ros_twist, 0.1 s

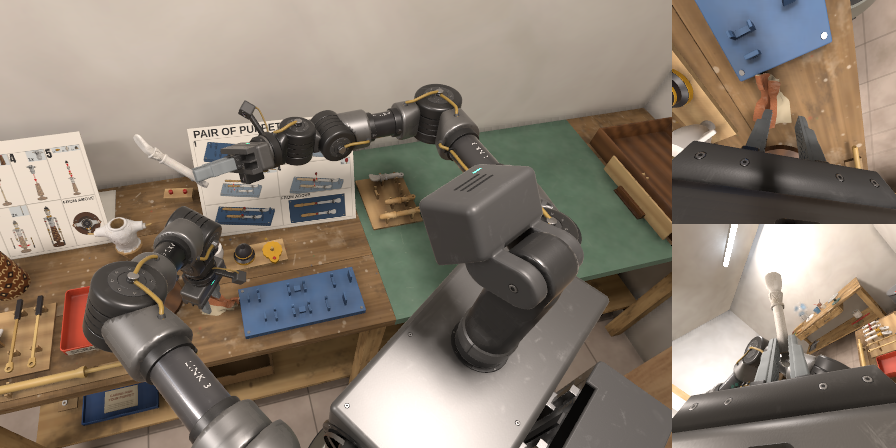R 574 32 456, 15 98 16, 82 -3 -58, 14. L 577 87 56, 0 1 -100, -38 92 1, 33. Base. Camera 49 292 1047, 38 -47 -80, -73 -68 5

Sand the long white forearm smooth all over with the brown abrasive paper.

right_twist: {linear: {x: 0.000, y: 0.000, z: 0.000}, angular: {x: 0.00, y: 0.00, z: 0.00}}
right_gripper: {position: 0.000}
left_twist: {linear: {x: 0.028, y: -0.010, z: -0.038}, angular: {x: 0.00, y: 0.00, z: 0.00}}
left_gripper: {position: 0.033}
cmd_vel: {linear: {x: 0.000, y: 0.000}, angular: {z: 0.00}}
